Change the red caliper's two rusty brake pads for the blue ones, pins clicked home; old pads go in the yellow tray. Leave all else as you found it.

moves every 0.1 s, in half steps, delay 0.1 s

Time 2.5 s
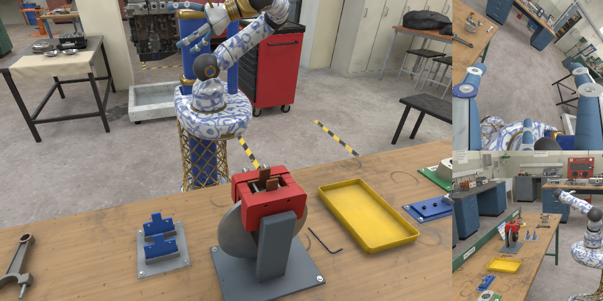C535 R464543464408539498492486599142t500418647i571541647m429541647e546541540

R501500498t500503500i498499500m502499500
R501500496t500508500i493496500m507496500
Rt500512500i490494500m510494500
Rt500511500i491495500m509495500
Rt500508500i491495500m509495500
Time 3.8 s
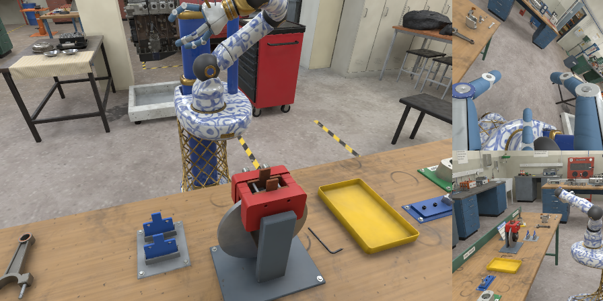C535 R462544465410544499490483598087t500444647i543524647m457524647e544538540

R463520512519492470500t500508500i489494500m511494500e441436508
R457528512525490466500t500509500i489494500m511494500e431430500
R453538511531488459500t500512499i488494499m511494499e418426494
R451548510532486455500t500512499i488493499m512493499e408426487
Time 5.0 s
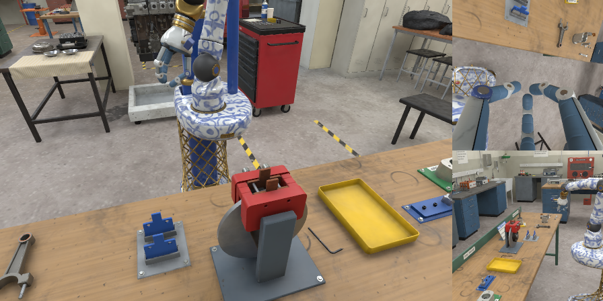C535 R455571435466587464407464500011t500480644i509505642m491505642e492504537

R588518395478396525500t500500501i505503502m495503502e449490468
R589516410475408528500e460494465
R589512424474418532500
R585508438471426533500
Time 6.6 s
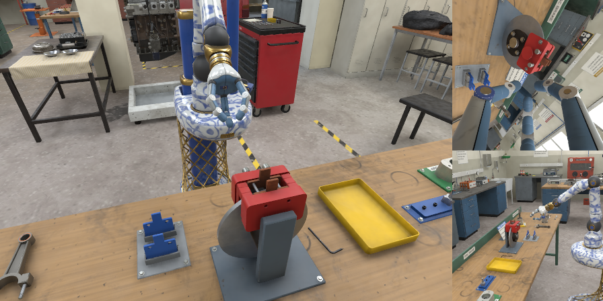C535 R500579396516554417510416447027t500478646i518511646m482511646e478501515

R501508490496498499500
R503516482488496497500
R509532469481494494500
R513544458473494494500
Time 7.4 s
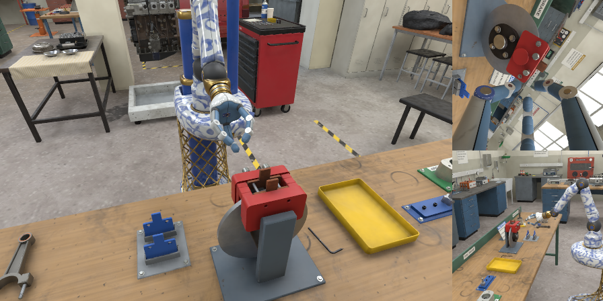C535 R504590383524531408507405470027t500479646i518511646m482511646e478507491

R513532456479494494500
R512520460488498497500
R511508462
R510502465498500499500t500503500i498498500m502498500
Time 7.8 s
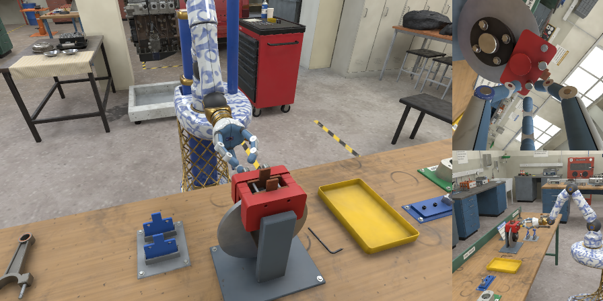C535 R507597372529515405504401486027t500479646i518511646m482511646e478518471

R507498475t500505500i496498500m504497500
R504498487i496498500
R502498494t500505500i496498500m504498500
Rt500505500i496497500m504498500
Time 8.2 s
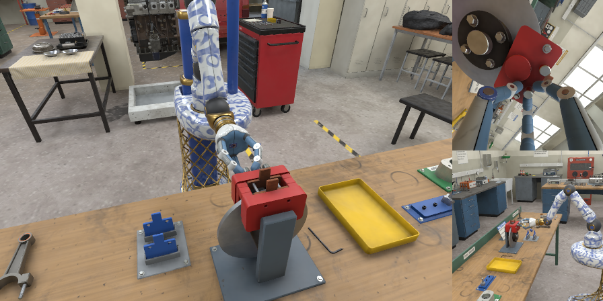C535 R508597367529514405504401486018t500483646i515509646m485508646e479519469

Ri496498500m504498500
Rt500505500i496497500m500501500
Rt500505497i493496496m507496496
Rt500513492i482490488m518490488
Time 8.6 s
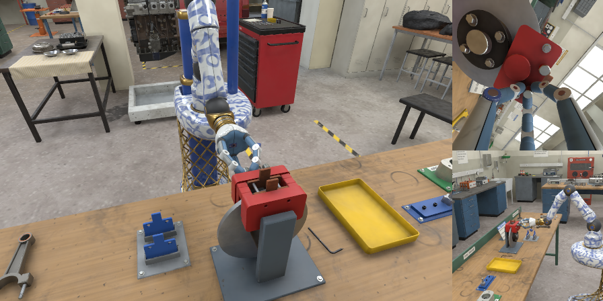C535 R508597368529514405504401486012t500487647i512507647m486508647e479519469

Rt500520487i474485480m528484480
Rt500518489i477487483m525486483
R499500502t500517490m524487484
R498500508t500518490i477488484m525487484
R496500513i476487483m525487483
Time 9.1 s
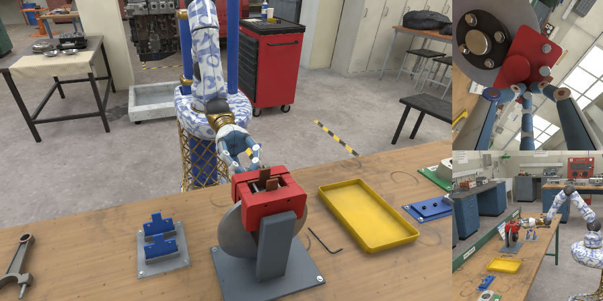C535 R509597367529514405504401486010t500489645i511506646m487506646e479519469

R492500527t500520488i474486481m528485480
R487500542i473485480m528485479
R485500550
R485500552
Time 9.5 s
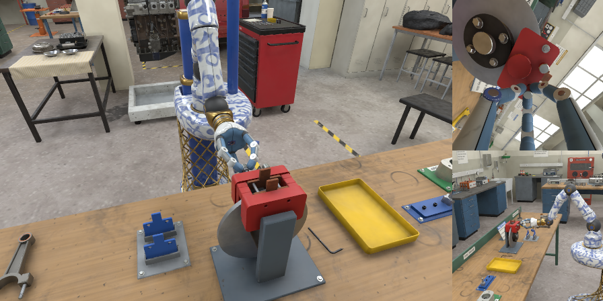C535 R507597373529514405504401486009t500489646i511506646m487507646e478517472

R485500550
R486500546t500514492i480489487m521489487
R488500534t500504498i494497497m506497497
R493500517t500499500i500501500m499500500
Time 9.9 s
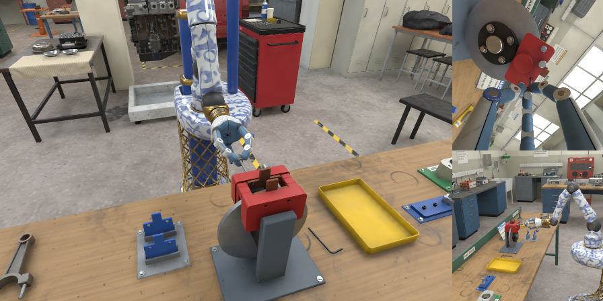C535 R504597382529514405504401486010t500488646i512506646m487507646e477514475

R498500506t500499500i501501500m499501500
Rt500499500i501501500m499501500
R500500500t500498500i502501500m499501500
Rt500494500i505503500m495503500
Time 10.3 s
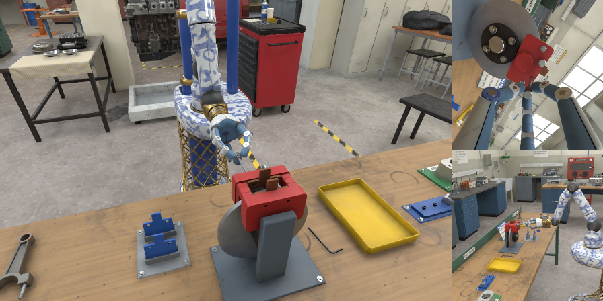C535 R504597383529515405504401486015t500486646i514508646m485508646e477514476

Rt500493500i505503500m495503500
R499498504m497502500
R497500510
R494500521
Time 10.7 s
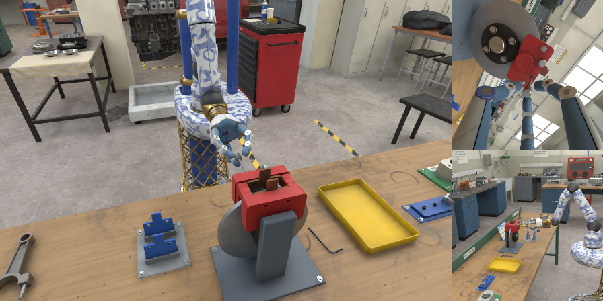C535 R504597383529514405504401486026t500479646i518510646m481510646e477514476

R493500531
R505500533
R524500530
R541500516
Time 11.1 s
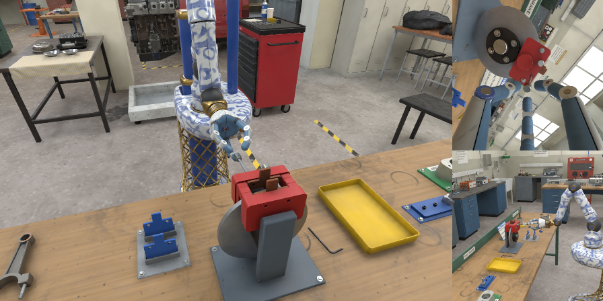C535 R505597390529514405504401486027t500479646i519511646m481511646e478512479

R549498496
R546498470
R539498447
R530498436498500499500
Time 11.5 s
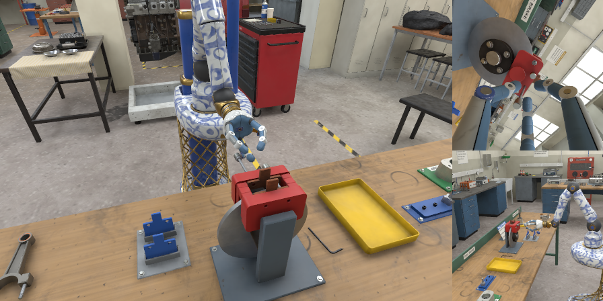C535 R515597384529514405504401486027t500479646i519511646m481511646e482514476

R523498438
R517498451
R511498462
R507498475t500504500i496498500m504498500
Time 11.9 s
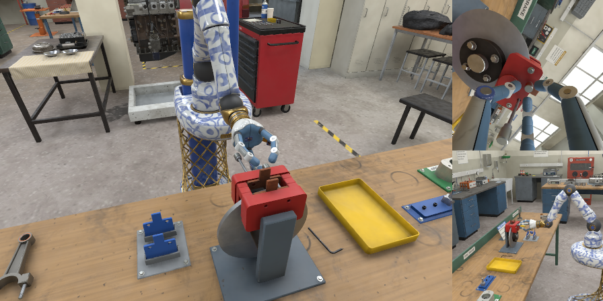C535 R519597373528514405504401487027t500479646i519511646m481511646e484518471

R504500487
R502500494t500504500i496498500m504498500
Rt500504500i496498500m504498500
Rt500504500i496498500m504498500
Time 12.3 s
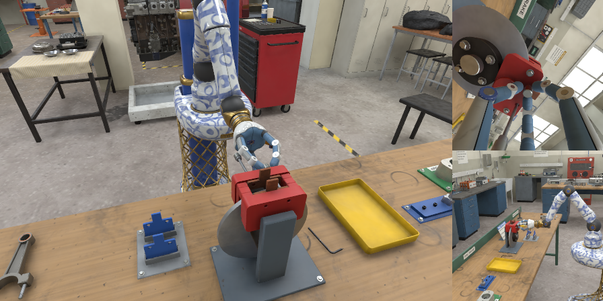C535 R520597371529514405504401487017t500484646i515508647m485508647e484519470

Rt500504500i496497500m504498500
Rt500505500i499500500m504498500
Rt500505497i493496496m507496496
Rt500513492i482490488m517490488
R501498498t500519488i474485481m524486481
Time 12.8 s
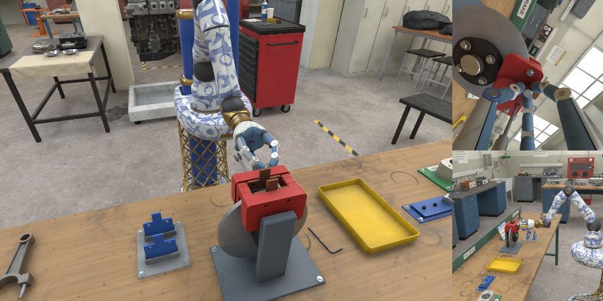C535 R519597371529514405504401487012t500487647i513507647m488507647e484519470

Rt500515492i480488487m519489487
R498500506
R497500510m518490488
R494500521t500516491i479488486m520489487
R487500536t500518489i476486483m522487484
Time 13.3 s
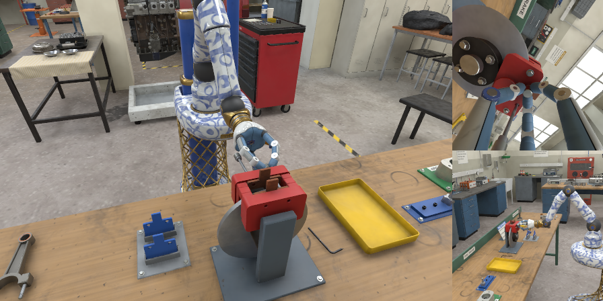C535 R519597371529514405504401487010t500487646i512507646m489506646e484518470

R484498545t500520488i474485481m525485482
R486500548t500521487i473484479m526485480
R486500548
R486500548t500520488i474484481m525486482
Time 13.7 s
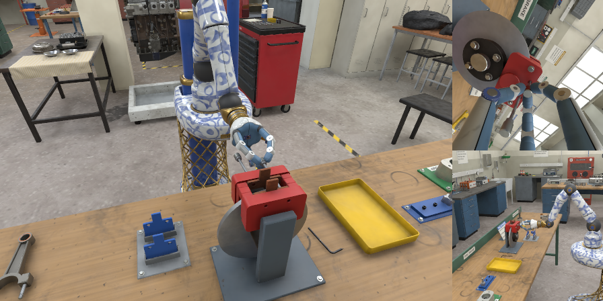C535 R517597379529514405504401487010t500488646i511507646m489506646e483516474

R488498540t500510495i487492492m513493492
R493500525t500499500i500500501m500500501
R497500510i501501500m499500500
Rt500499500i501501500m499501500
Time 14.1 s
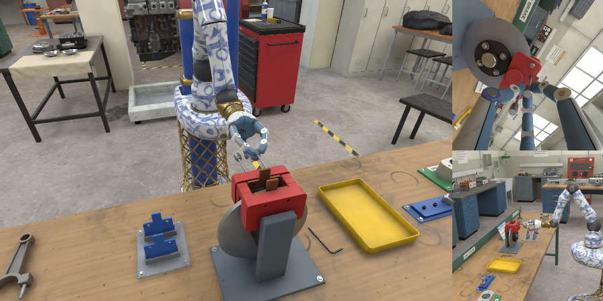C535 R515597386529514405504401487012t500486646i513507647m488507647e482514477

Rt500499499i501501499m499501499
Rt500497499i502502499m498502499
Rt500494500i505503500m494503500
R499500502m495503501
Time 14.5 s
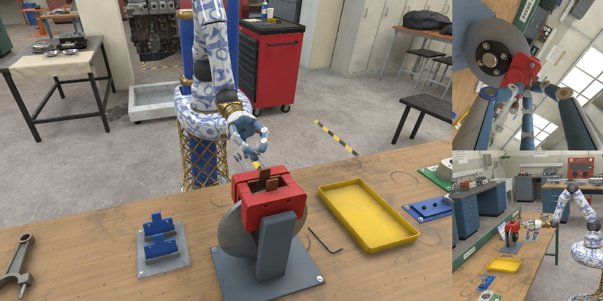C535 R515596386529514405504401487017t500483646i514509646m486508646e482514477

R498500506
R495502511
R491502522
R490502533502500501500
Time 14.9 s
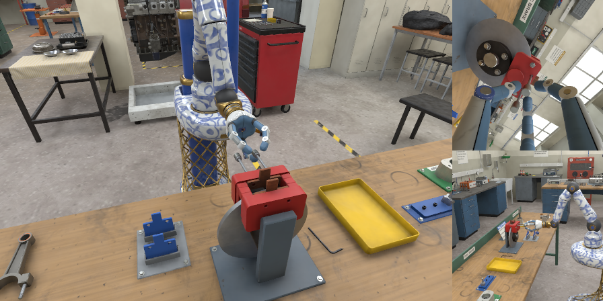C535 R514597388529514405504401487026t500479646i518511646m482510647e482513478

R491496529512500503500
R492490521521500506500
R492486512529500509500
R494484505535500510500
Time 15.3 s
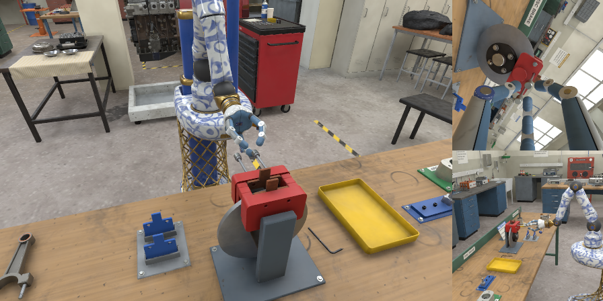C535 R512596394528525407507403476026t500479646i519511646m482510647e481507489

R496480501536500511500
R496478501536500511500
R495480503536502511500
R497482503538502511500
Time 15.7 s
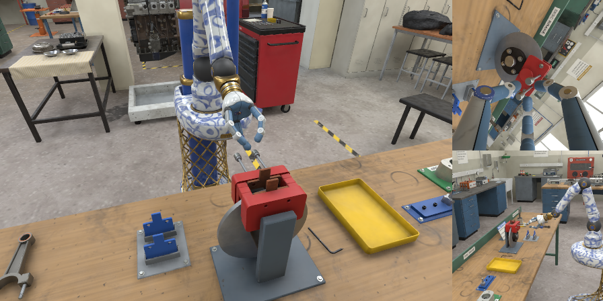C535 R511593394525550417514413452026t500479646i519511646m482510647e479503502

R498482501538500511500
R494482500538500511500
R494484500538500511500
R498484501536500511500
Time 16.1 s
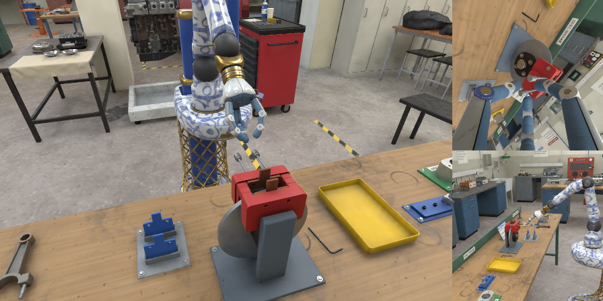C535 R510589395519573435521432430026t500479646i519511646m482510647e478503503

R496484501536500511500
R496484501536500511500
R496484501536498511500
R496484501536498511500
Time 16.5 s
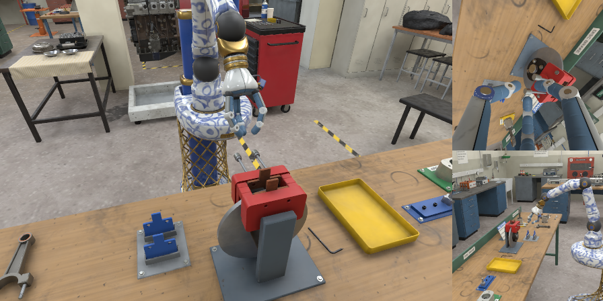C535 R509586395513589457525455414026t500479646i519511646m482510647e478505495

R496486501536500511500
R496486499536500511500
R496486499536500511500
R496488499533500510500
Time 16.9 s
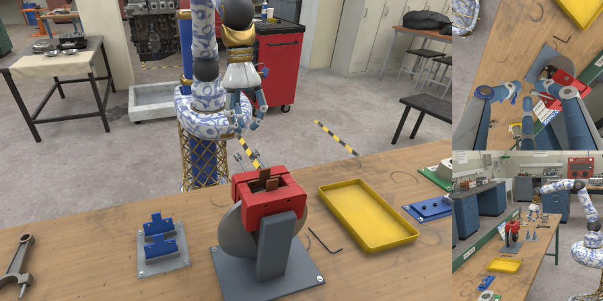C535 R508583396507598480528479407026t500479646i519511646m482510647e479509485

R498490501525500507500
R498494501517500505500
R498498501510500503500
hold
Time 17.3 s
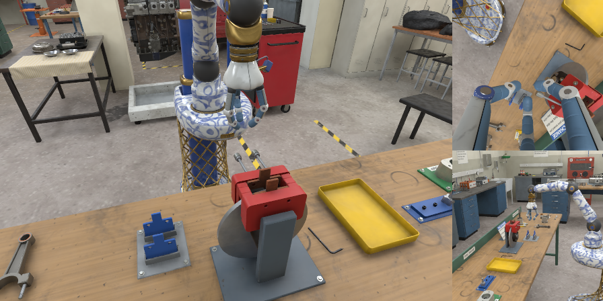C535 R508581396501600500529499404026t500479646i519511646m482510647e482516474

hold
hold
B501500500
B506500500
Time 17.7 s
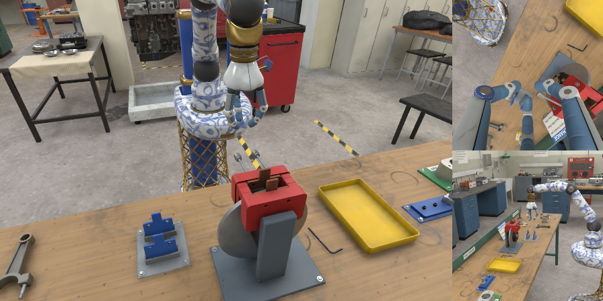C535 R508581396501600500529500404026t500479646i519511646m482510647e482516473

B514499500
B523499500
B529499500
B534499500
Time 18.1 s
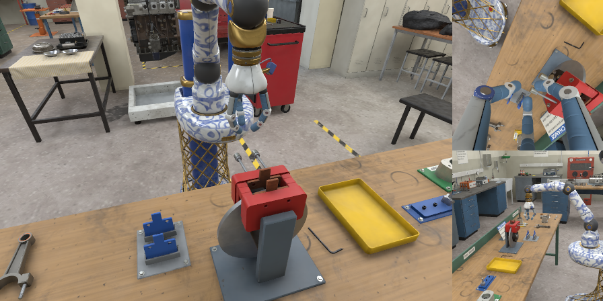C535 R509581389501600500529500404026t500479646i519511646m482510647e483516468

B538498500
B540498499
B540498499
B537499500
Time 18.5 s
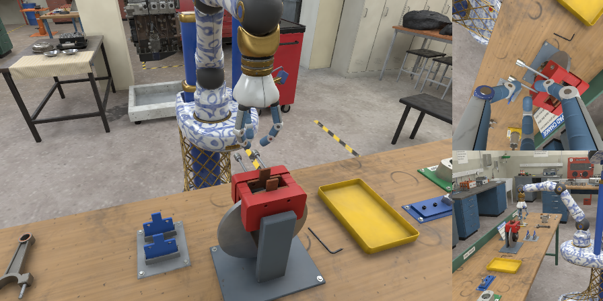C535 R514582371501600501529500404026t500479646i519511646m482510647e488516448

B535499500
B529499500
B522499500
B514499500
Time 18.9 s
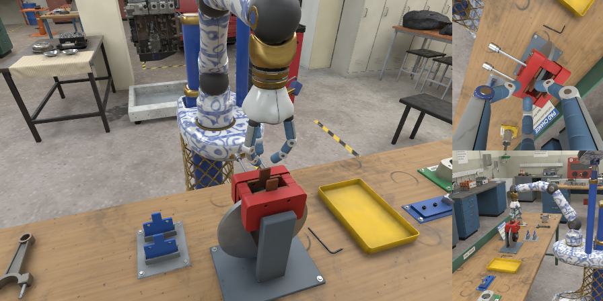C535 R517582358501600501529500404026t500479646i519511646m482510647e491516435

B506500500
hold
hold
hold
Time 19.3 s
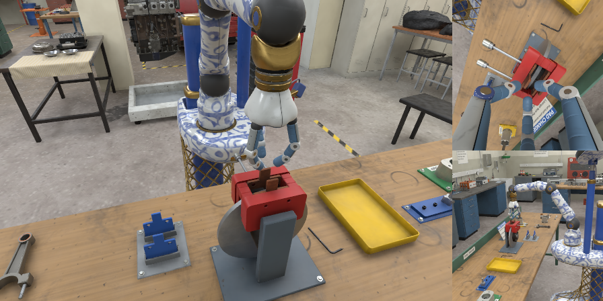C535 R518581357501600500529500404026t500479646i519511646m482510647e492516434

hold
hold
hold
hold
R500508500
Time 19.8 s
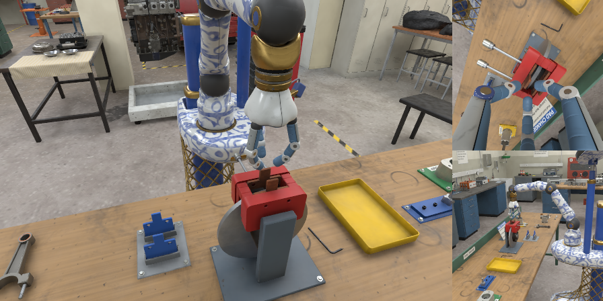C535 R518581357501600500529500404026t500479646i519511646m482510647e492516434

R500516500t500502500i498498500m503498500
R500528500t500504500i496497500m505497500
R500538500
R500532500499500502500t500504501i496498500m505497500
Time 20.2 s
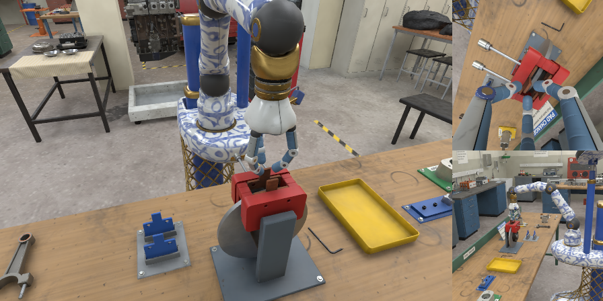C535 R518586357501600500529500404021t500481646i516509647m485509647e492516434

R500522500t500504501i496498500m505497500
Rt500505500i496498500m500500499
R500502500t500506500i496497500
Rt500506500i495497500
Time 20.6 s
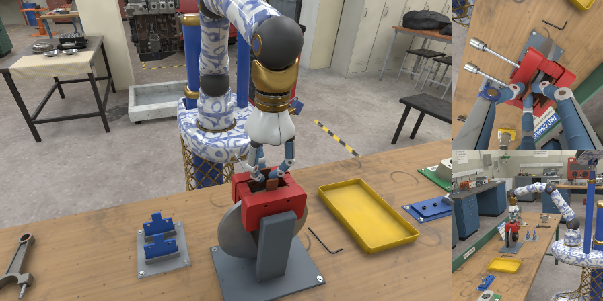C535 R518590357500600500529500404011t500487647i512507647m488508646e492516433

Rt500505500i495497500m499500500
R500500500t500500499i495496499
Ri494495499m499500501
Rt500510495i489492493m508495496
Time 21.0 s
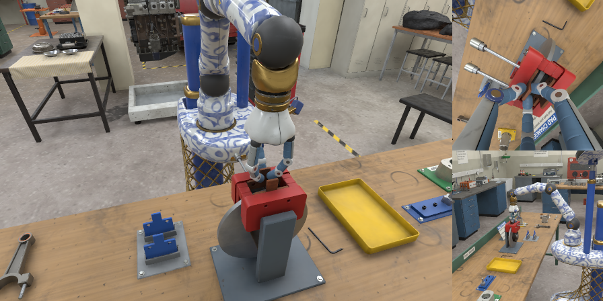C535 R518590357500600500529500404009t500488647i509507648m486508646e492516433

Rt500524487i474484479m524486483
Rt500534476i464478461m535480467
Rt500536473i466476460m533479467
Ri467476461m532480467
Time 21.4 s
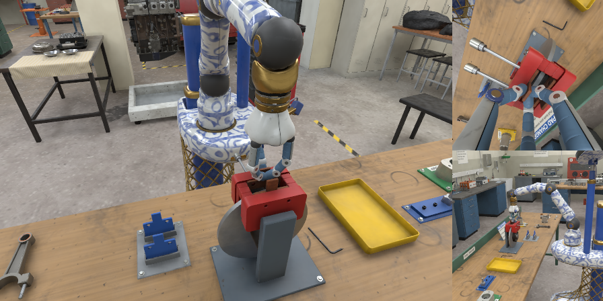C535 R518591357500600500529500404000t500491646i503506645m493506643e492516433

Rt500534473i467476462
R500496500
R500486500
R500472500
R500448500
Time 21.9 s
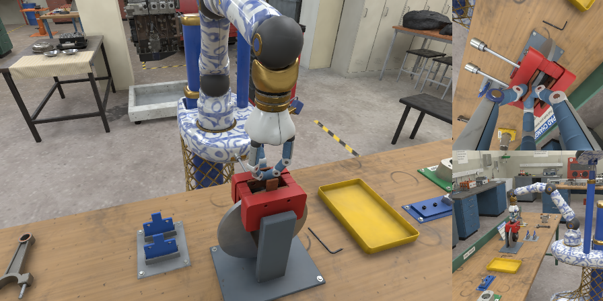C535 R518590357500600501529501404000t500492646i503506645m493506643e492516433

R500428500i466476461
R499418502
R503408505499502498500
R515424506497502491500
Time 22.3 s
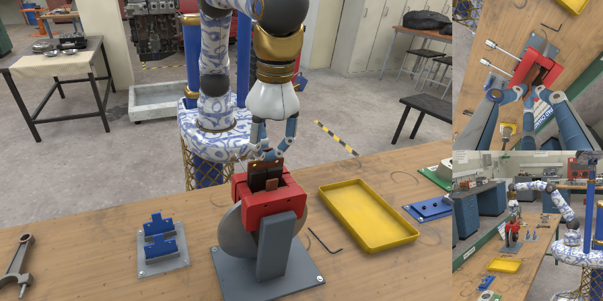C535 R518573357501600500528500404000t500492646i503506645m493506643e492516434

R530456511495502482500
R545496511493504473500
R554508514493506469500
R559506518491504466500
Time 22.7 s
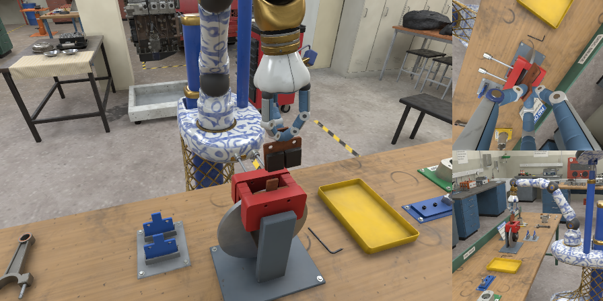C535 R528568359519598495525490404000t500492646i503506645m493506643e491512440

R560504516490504464500
R560504516490506464500
R560506516490506464500
R561512518489504467500
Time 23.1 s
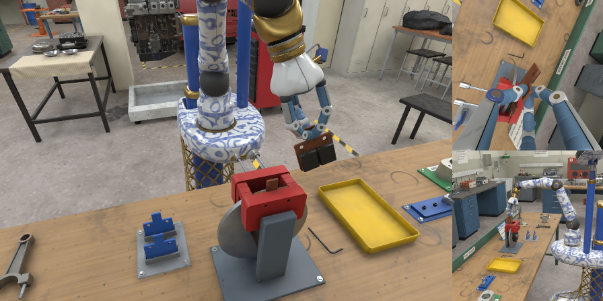C535 R542569362543589486517477404000t500492646i503506645m493506643e488508448

R563522519487504473500
R567538520484504483500
R569552521479506494500
R571568521476506503500
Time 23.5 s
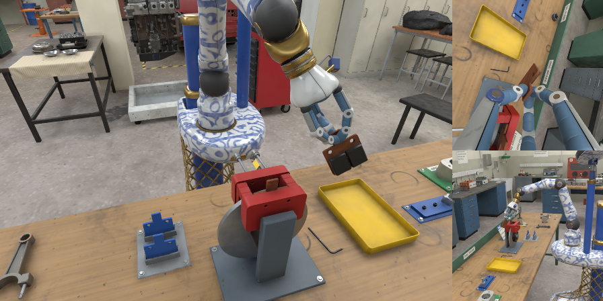C535 R557577366553581475510464407000t500492646i502506645m493506643e490506454

R570578523474508509500
R570584523473508513500
R570582523473508513500
R564570523476506510500
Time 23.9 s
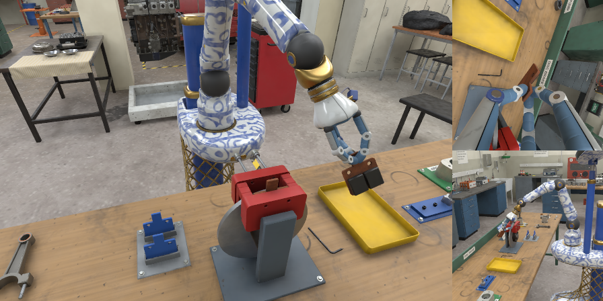C535 R572594370544579457509448415000t500492646i502506645m493506643e499507454

R554558520479504508500
R547554518481504509500
R549556517481504509500
R549556517481504509500
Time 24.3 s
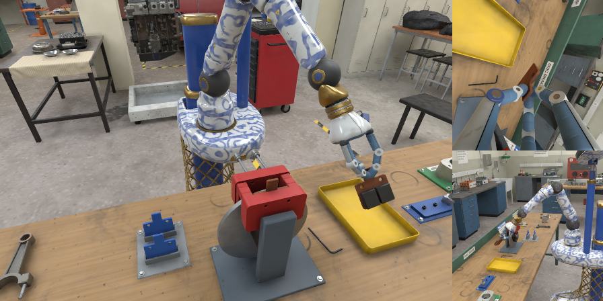C535 R583607374538575445510438422000t500492646i502506645m493506643e518510459

R551554519481504509500
R558564521478506510500
R570576523474508511500
R574576524471506512500
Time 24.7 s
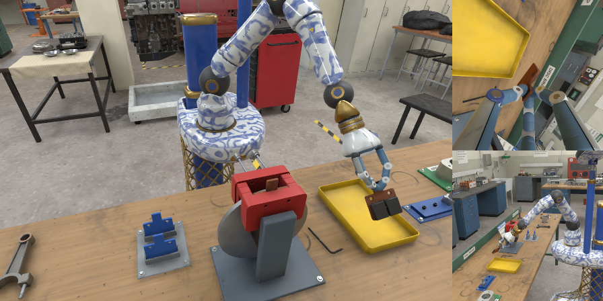C535 R595621377530568433512428432000t500492646i502506645m493506643e547526475

R570572525471506512500
R552558522476504510500
R535540517484502506500
R517520507491502502500
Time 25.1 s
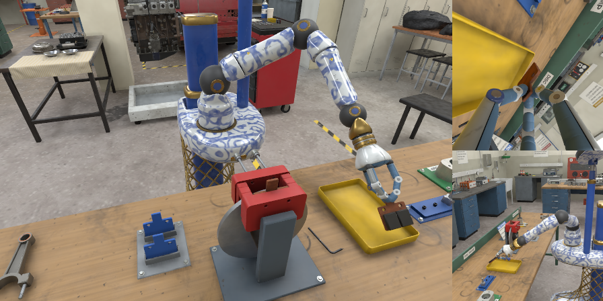C535 R607633381523559423516419443000t500492646i502507645m493506643e564552492

R506506502496500501500
R500500500
hold
hold
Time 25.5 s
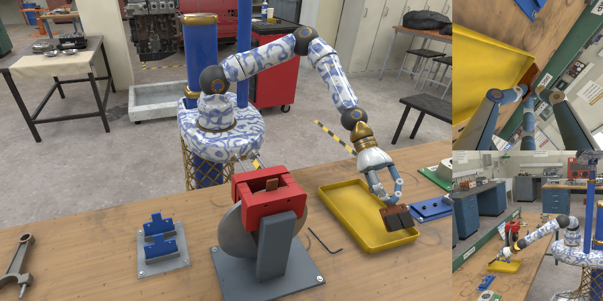C535 R607634381523558422516418445000t500492646i502507645m493506643e565555493

hold
R498506499
R498518499
R500532500498500499500
R500542500t500526482i473480473m526484478
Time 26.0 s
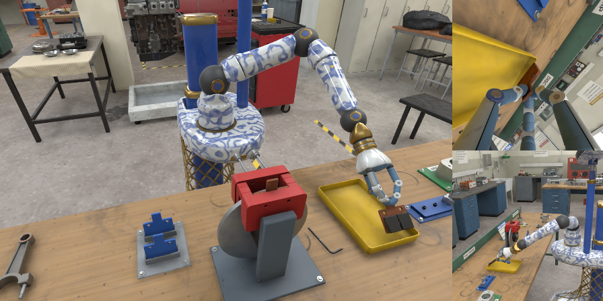C535 R607637381523558421516418445000t500492646i502507645m493506643e566558493

R499536502t500510495i489492493m510494494
R498524501t500499500i501500500m500500501
R498512501t500499500i501501500m499500500
Rt500499499i501501499m498500499
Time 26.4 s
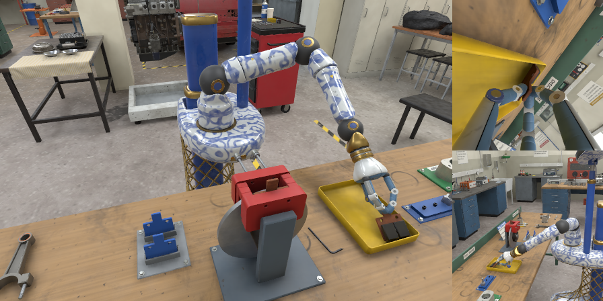C535 R607644381523557421516418445003t500489647i504507646m492507644e568564494

Rt500499499i501501499m498501499
Rt500495499i505503499m495502500
Rt500487499i513505500m488506502
R499496502t500483499i516506501m485507503
